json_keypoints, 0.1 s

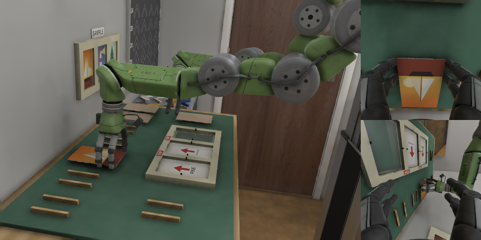R 533 -200 145, 0 90 -43, 0 43 90, 108, tips 18 -62 147, 18 62 147, -18 62 147, -18 -61 147. L 658 92 32, 0 0 -100, 0 100 0, 97, tips 18 57 147, 18 -56 147, -18 -56 146, -18 56 146. Base. Camera 352 924 489, 12 -93 -35, -99 -15 7
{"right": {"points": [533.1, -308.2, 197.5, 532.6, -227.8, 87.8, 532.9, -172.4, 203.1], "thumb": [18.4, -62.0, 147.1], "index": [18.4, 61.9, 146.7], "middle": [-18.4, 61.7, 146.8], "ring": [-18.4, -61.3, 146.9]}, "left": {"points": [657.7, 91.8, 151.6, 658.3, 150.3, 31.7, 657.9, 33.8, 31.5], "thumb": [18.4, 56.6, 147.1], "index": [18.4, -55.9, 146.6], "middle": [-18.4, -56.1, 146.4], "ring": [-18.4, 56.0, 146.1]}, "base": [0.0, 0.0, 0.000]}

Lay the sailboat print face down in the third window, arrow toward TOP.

{"right": {"points": [533.3, -308.3, 197.4, 532.8, -227.8, 87.8, 533.0, -172.5, 203.0], "thumb": [18.4, -61.6, 147.1], "index": [18.4, 61.3, 146.4], "middle": [-18.4, 61.8, 146.7], "ring": [-18.4, -61.6, 146.8]}, "left": {"points": [657.7, 92.3, 164.6, 658.3, 143.6, 44.7, 657.9, 41.5, 44.5], "thumb": [18.4, 53.6, 147.5], "index": [18.4, -49.3, 147.6], "middle": [-18.4, -48.3, 147.1], "ring": [-18.4, 47.2, 146.9]}, "base": [0.1, -0.1, 0.000]}
